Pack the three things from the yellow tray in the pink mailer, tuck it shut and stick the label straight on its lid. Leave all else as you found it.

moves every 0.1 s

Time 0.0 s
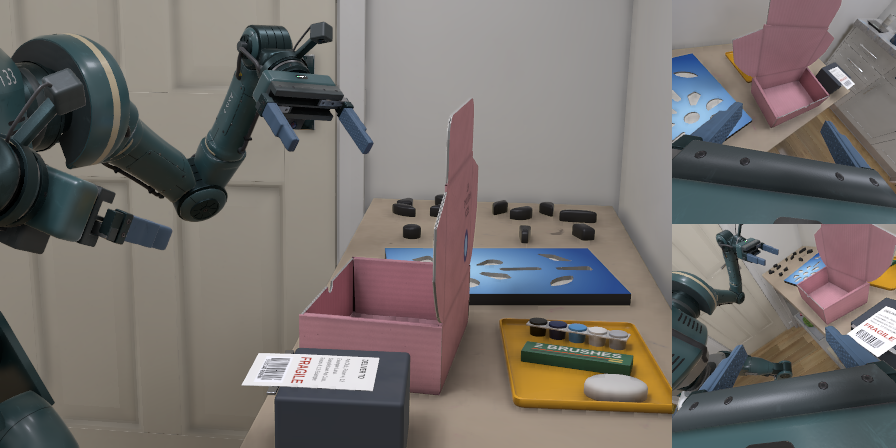C514 R450552459534538586587523456110e372576418 L500552562544554428420488442110e445582635

hold
hold
L499500498500501500500
L499499495
L498499491501502500500e508497498
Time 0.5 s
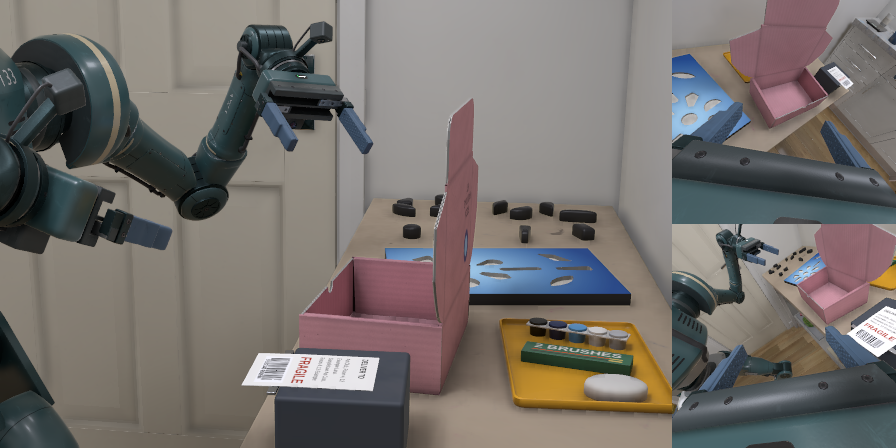C514 R450552459534538586587523456110e372576418 L500552561543554428419488443110e445581636

L497499488502504501500e512496496
L496498485502505501500e514494496
L495498484503505501500e515492496
L494499482503505501500e516490495
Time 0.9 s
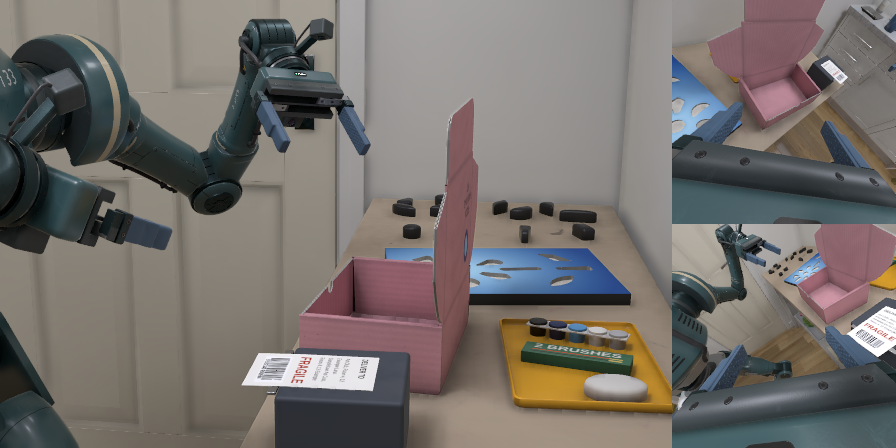C514 R450552459534538586587523456110e372576418 L498551554537558427415489448110e451579634

L494499481504505501500e517488495
L493499482505505501500e518485495
L492500483507505501500e519483496
L492501484508505501500e519481496
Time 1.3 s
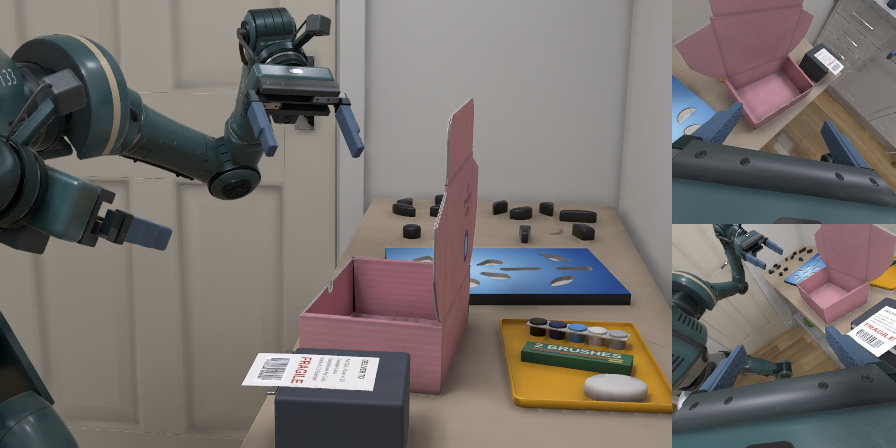C514 R450552459534538586587523456110e372576418 L495551546530565431412492454110e459572632

L493502486508504501500e517478496
L493503490509502501500e514477498
L494505494510501501500e512475499
L496506497511500501500e510474502
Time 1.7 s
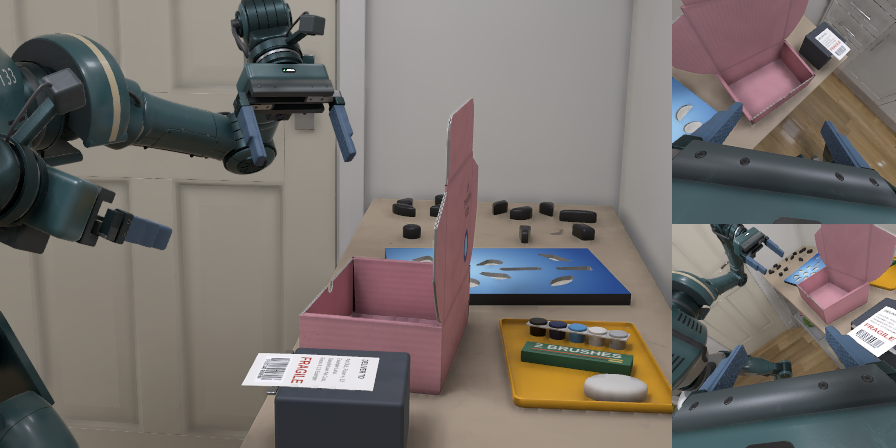C514 R450552459534538586587523456110e372576418 L493553542527575440411497455110e466562631

L499506502511498501500
L501507507511495501500e504473503
L502508511511493501500e500472506
L503508515511492502500e497473509
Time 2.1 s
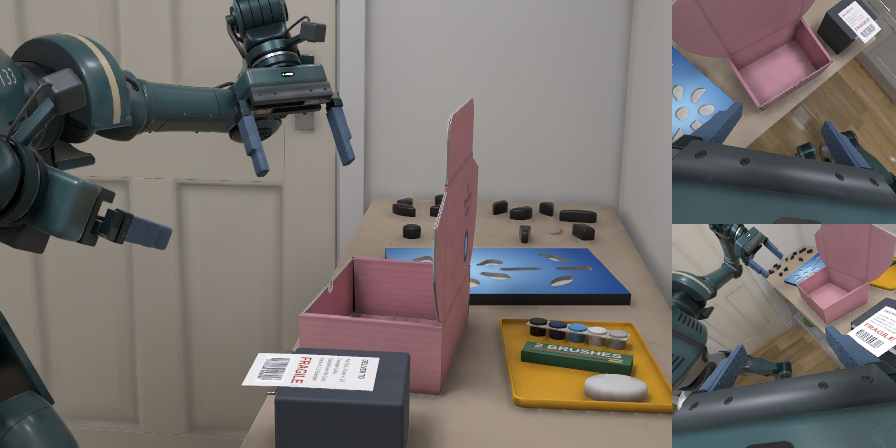C514 R450552459534538586587523456110e372576418 L493556545530584454414503449110e468550633

L504507519510491502500e495476508
L505507523510490502500e493480511
L505508526509488502500e490483511
L505508527507487503500e487486512
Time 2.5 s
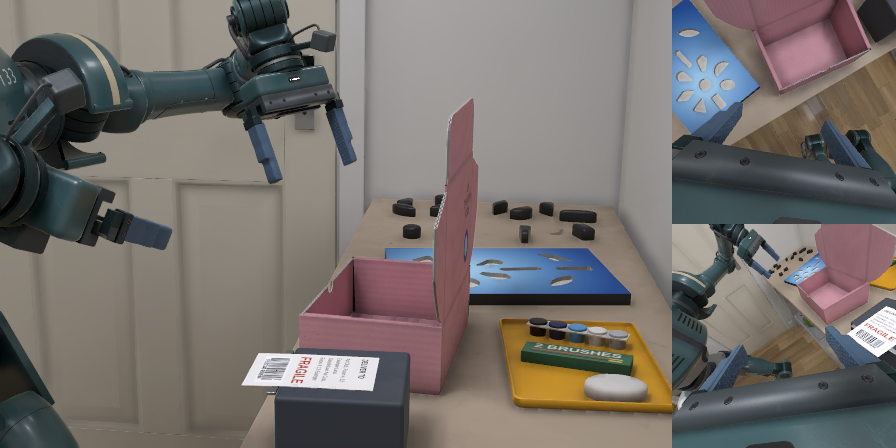C514 R450552459534538586587523456110e372576418 L495559555533590472423508437110e464540637

L504509528506487504500e486487512
L503508529506487504500e485489512
L502508528505487503500e484490512
Re501501501 L501508526503488504500e485498510
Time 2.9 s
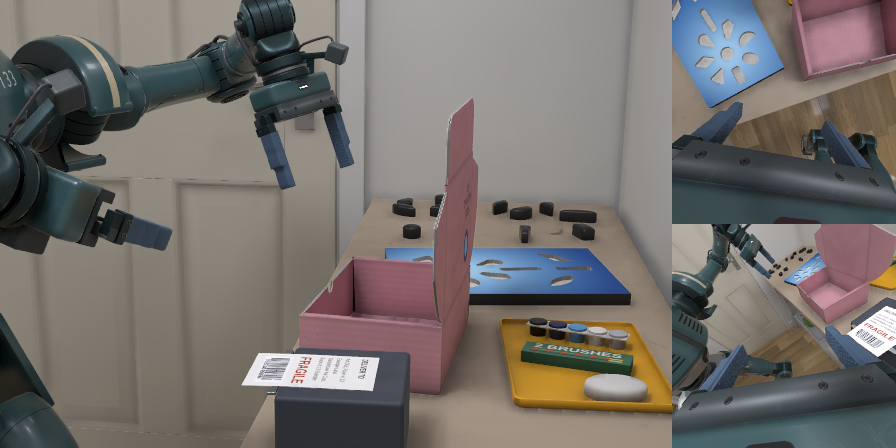C514 R450552459534538586587523456110e372576418 L496563567532594486437510423110e457535643

L499508524502488504500e487502509
L498510525501488504500e485504510
L497510522501489504500e487504509
L497508517501491504500e490502506
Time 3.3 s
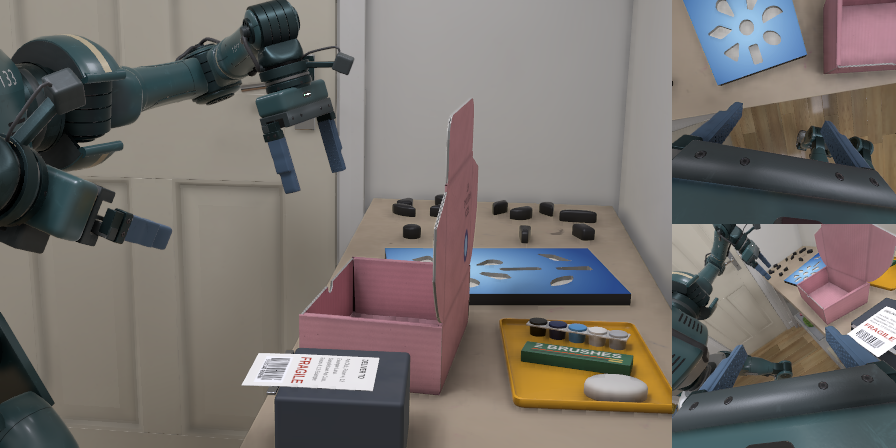C514 R450552459534538586587523456110e372576419 L495567578528596493452507413110e451536647

L497507514500493504500e491503506
L497506511500494503500e493504504
L498505509500495502500e495504503
L498504506500496502500
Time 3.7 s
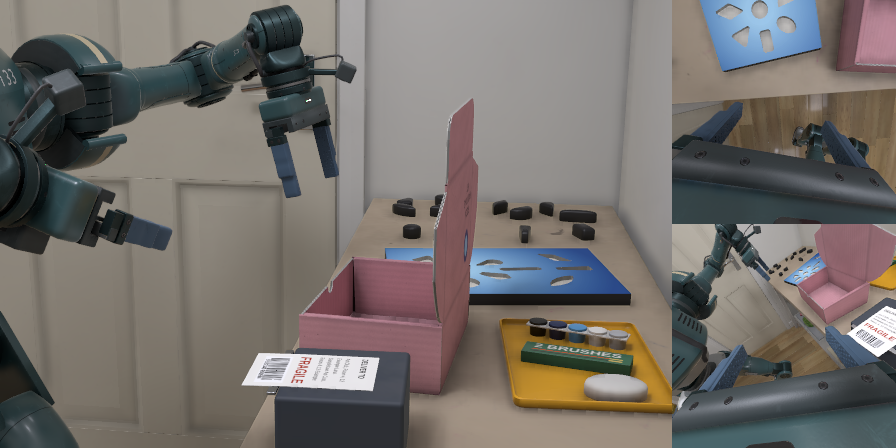C514 R450552459534538586587523456110e372576419 L494570583524597495459505409110e447538648

L499502504
L499501502
hold
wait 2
B500501499
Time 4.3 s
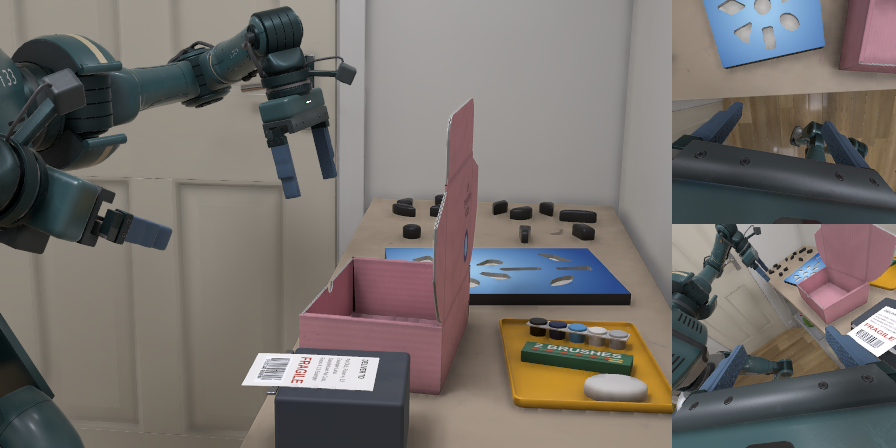C514 R450552459534538586587523456110e372576419 L494570583523597495460505409110e446538649

B499504495
B499508490
L500500500499499500500 B498513484
B498517479
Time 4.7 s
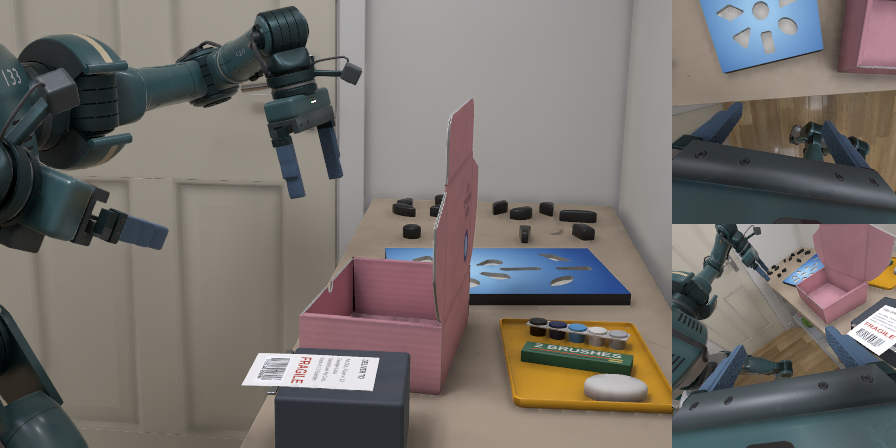C514 R449552460536538585585523453110e370576422 L496570583523597494458505409110e451538650

L500501501500500500500 B497521474
B497525470
B497528466
B496531462
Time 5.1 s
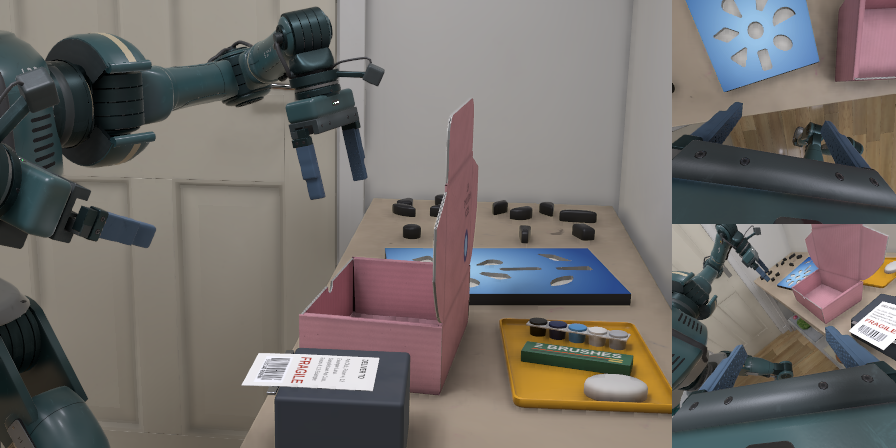C514 R446552463544538581581523446110e365576432 L505570581523597492450505414110e465538652

B496533459
B496535457
B496536456
B496537454
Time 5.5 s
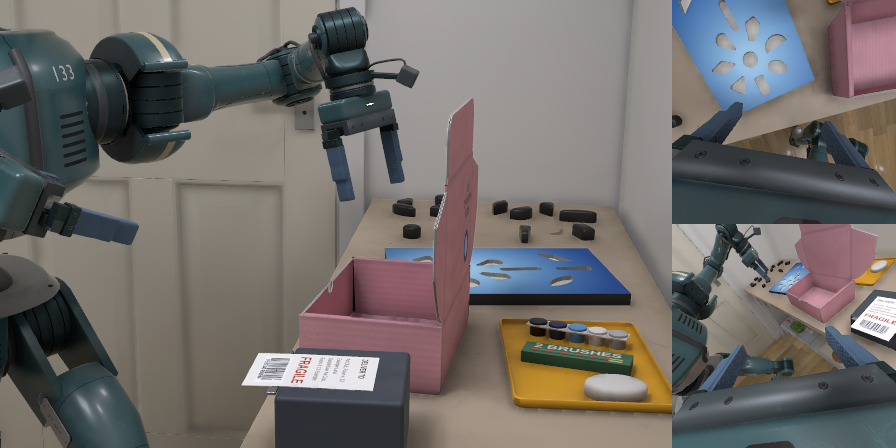C514 R443552467554538575573523436110e358576447 L516570577521597489439505421110e487538652

B496538454
B496538454
B496537455
B496535456
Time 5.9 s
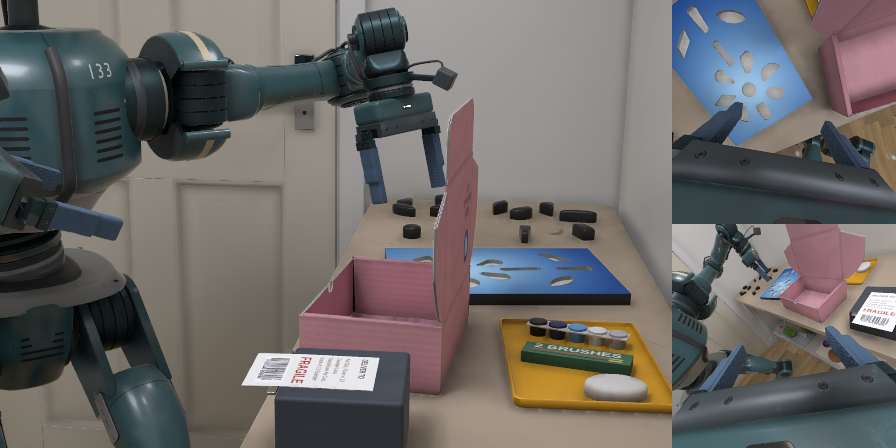C514 R441552472564538567563523426110e354576464 L529570570520597486428504430110e510538649

B496533458
B496531461
B497529465
B497526469
